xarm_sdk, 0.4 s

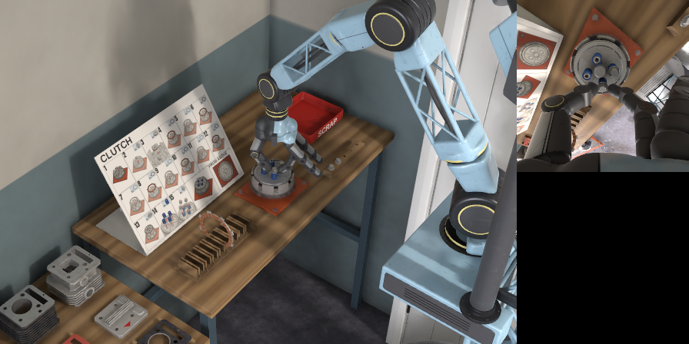R 632 49 114, 0 1 -100, -84 -54 -1, 15, tips 0 -20 176, 30 122 159, 0 18 178, -30 122 159. Base. Camera -359 1367 1486, 47 -60 -65, -78 -63 1
arm.set_servo_cartesian([631.7, 48.6, 113.6, -179.7, 0.2, -57.1])
arm.set_gripper_position(86)
arm.move_thumb(0.0, -20.3, 176.0)
arm.move_index(30.3, 122.4, 159.1)
arm.move_middle(0.0, 18.4, 178.2)
arm.move_ring(-30.3, 122.1, 159.4)
base.move(0.0, 0.0, 0.0)

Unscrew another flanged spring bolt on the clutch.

arm.set_servo_cartesian([632.4, 48.1, 113.4, -179.7, 0.2, -57.1])
arm.set_gripper_position(0)
arm.move_thumb(0.0, -15.3, 176.0)
arm.move_index(30.3, 123.9, 157.6)
arm.move_middle(0.0, 12.6, 177.0)
arm.move_ring(-30.3, 124.2, 157.2)
